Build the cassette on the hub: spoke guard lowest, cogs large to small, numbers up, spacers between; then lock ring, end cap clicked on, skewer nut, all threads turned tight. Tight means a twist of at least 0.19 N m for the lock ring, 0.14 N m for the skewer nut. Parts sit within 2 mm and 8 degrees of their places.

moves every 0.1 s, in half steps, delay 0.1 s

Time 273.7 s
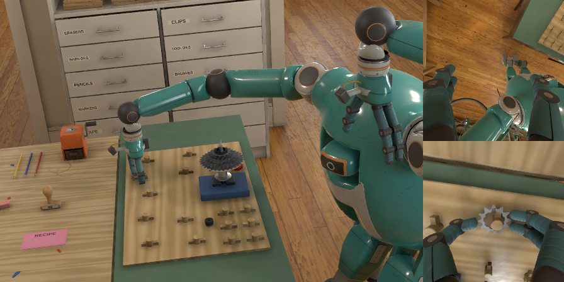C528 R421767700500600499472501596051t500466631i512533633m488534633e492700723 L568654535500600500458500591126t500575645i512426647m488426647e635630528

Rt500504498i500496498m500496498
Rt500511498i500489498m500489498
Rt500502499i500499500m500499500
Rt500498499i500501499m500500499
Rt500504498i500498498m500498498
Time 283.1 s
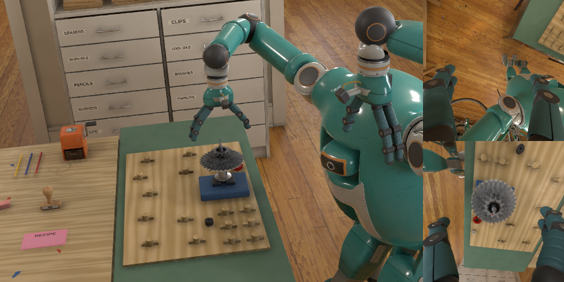C528 R492717678499600498407498464126t500417641i512583641m488583641e518664748 L568654535500600500458500591126t500575645i512426647m488426647e635630528

R512474539502454500500t500509503i500487503m500488503e559458521
R514482548500450500500i500488501m500488501e572456519
R514488552500448500500t500504500i500489500m500488500
R516496552500448500500t500504500i500490500m500489500
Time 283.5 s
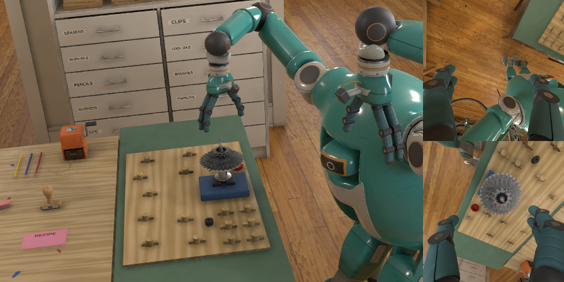C528 R494711685499600498425498434121t500429646i512567647m488567647e530655752 L568654535500600500458500591126t500575645i512426647m488426647e635630528

R516500552500448502500t500508500i500489500m500489500
R516510550502448502500t500510500i500489500m500489500
R515522546502448500500t500510500i500489500m500489500
R510534541500450500500t500509500i500489500m500489500
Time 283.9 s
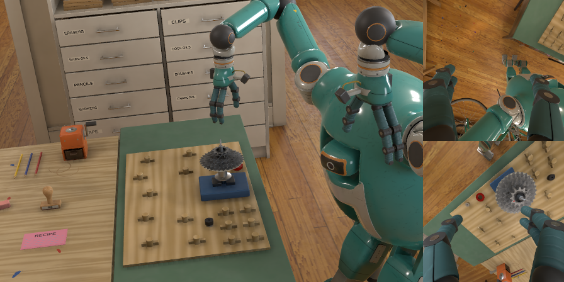C528 R498711697499600498456498410100t500437646i512554647m488554647e546649754 L568654535500600500458500591126t500575645i512426647m488426647e635630528

R507540534500450500500t500508500i500489500m500489500
R509546526502448500500t500508500i500489500m500488500
R508550520502448502500t500509500i500489500m500488500
R505552517500450502500t500510500i500490500m500490500e503510507
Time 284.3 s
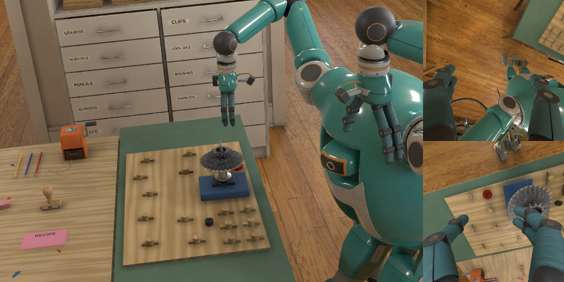C528 R500720704501600498494498400076t500447646i512541647m488541647e553648755 L568654535500600500458500591126t500575645i512426647m488426647e635630528

R505556515500454500500t500510500i500495500m500495500e495512505
R503564513502470500500t500509500i500496500m500496500
R504570511502488500500t500510499
R505572507500496500500t500501499i500497499m500497499
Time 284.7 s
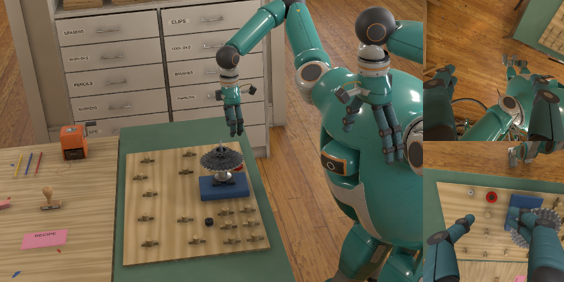C528 R501733708501600498526498403057t500459646i512533647m488532647e552650756 L568654535500600500458500591126t500575645i512426647m488426647e635630528

R503572507t500504499i500495499m500495499
R501568504t500502500i500499500m500499500
R502562502t500505500i500498500m500498500
R502550502t500503500i500502500m500502500
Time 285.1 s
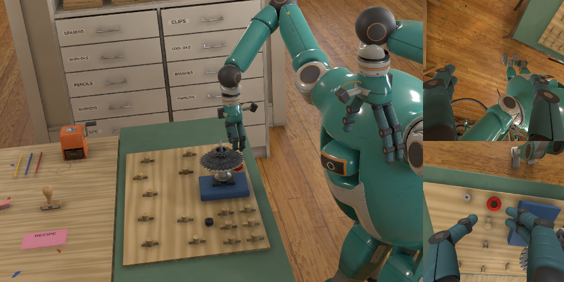C528 R501748709501600498528498404047t500464645i512529646m488528646e545651755 L568654535500600500458500591126t500575645i512426647m488426647e635630528

R502536502i500499500m500501500
R500524500t500502500i500502500m500502500
R500516500i500501500
R500512500
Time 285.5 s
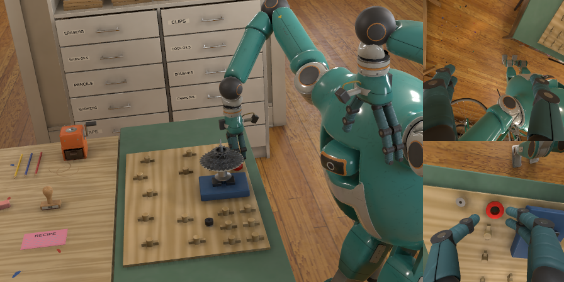C528 R502757709501600498527498404045t500467645i512529647m488529646e540654755 L568654535500600500458500591126t500575645i512426647m488426647e635630528

R500508500
hold
hold
hold
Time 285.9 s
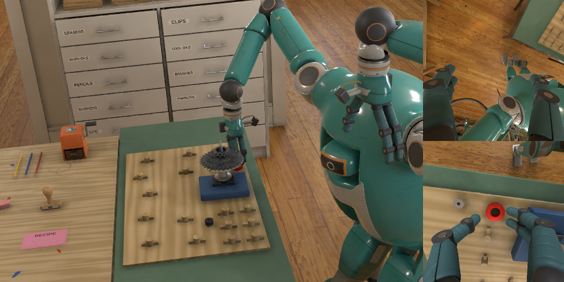C528 R502759709501600498527498404045t500468645i512530647m488530646e538654755 L568654535500600500458500591126t500575645i512426647m488426647e635630528

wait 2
R500502498
R501506496
R503510495
R503510496
R500510500
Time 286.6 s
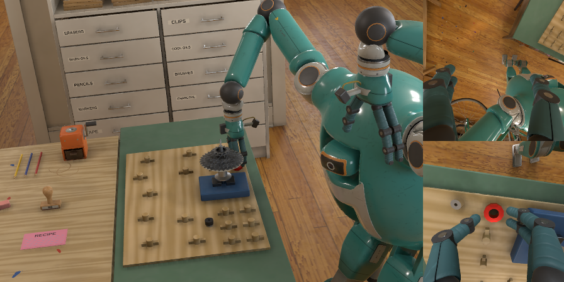C528 R502760708501600498527498404045t500468645i512530647m488530646e537655755 L568654535500600500458500591126t500575645i512426647m488426647e635630528

R500510502
R500510500
R500510500
R500510500
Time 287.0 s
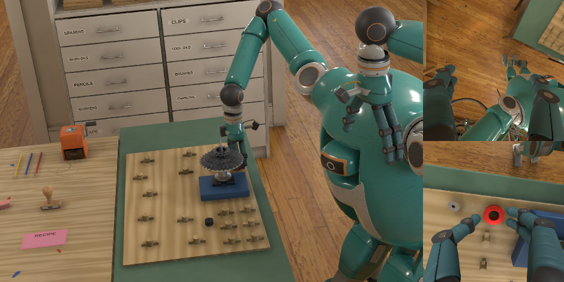C528 R502763709501600498527498404045t500468645i512530647m488530646e536656755 L568654535500600500458500591126t500575645i512426647m488426647e635630528

R500510500
R500510500
R500510500
R500510500
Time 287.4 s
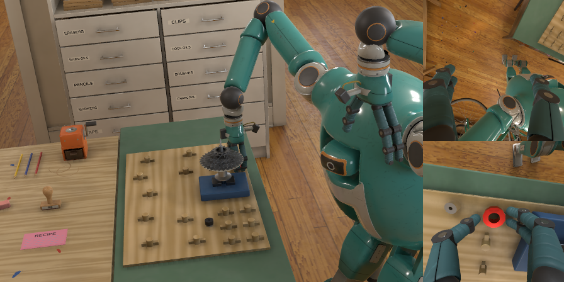C528 R502765709501600498527498404045t500468645i512530647m488530646e534657755 L568654535500600500458500591126t500575645i512426647m488426647e635630528

R500508500
R500500500
hold
hold
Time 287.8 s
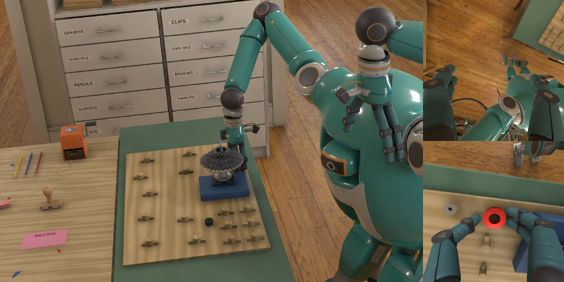C528 R502765709501600498527498404045t500468645i512530647m488530646e534657754 L568654535500600500458500591126t500575645i512426647m488426647e635630528

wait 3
R500498498t500501500i500499500m500499500
Rt500505499i500496499m500497499
R500498500t500508498i500494499m500494499
Rt500511498i500491499m500492499
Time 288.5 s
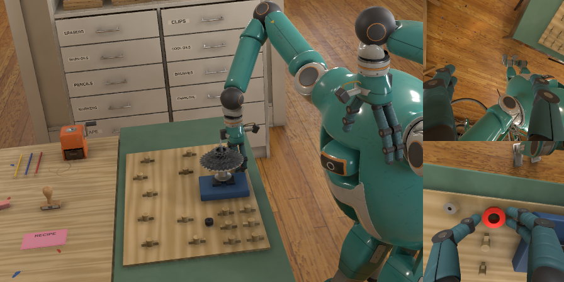C528 R502765709501600498527498404043t500470645i512529646m488529646e534657754 L568654535500600500458500591126t500575645i512426647m488426647e635630528

Rt500503501i500496501m500497501
Rt500497502i500501501m500502501
Rt500502500i500498500m500499500
Rt500507498i500495498m500495499
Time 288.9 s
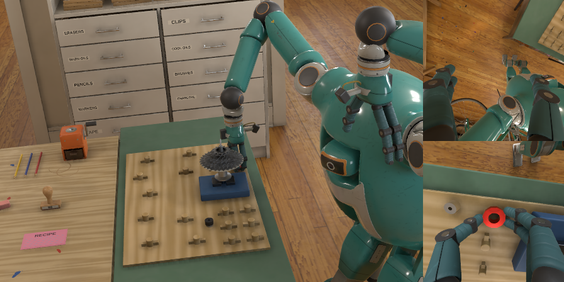C528 R502765709501600498527498404035t500474645i512526647m488526646e534657754 L568654535500600500458500591126t500575645i512426647m488426647e635630528

Rt500510497i500492498m500493498
hold
Rt500510497i500491498m500492498
hold
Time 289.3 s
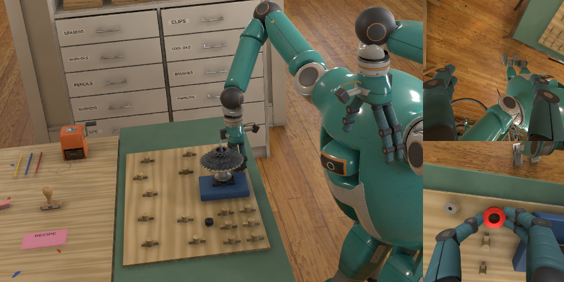C528 R502765709501600498527498404032t500475645i512525646m488524646e534657754 L568654535500600500458500591126t500575645i512426647m488426647e635630528

hold
R500484500
R500464500500496500500
R500438498500476500500
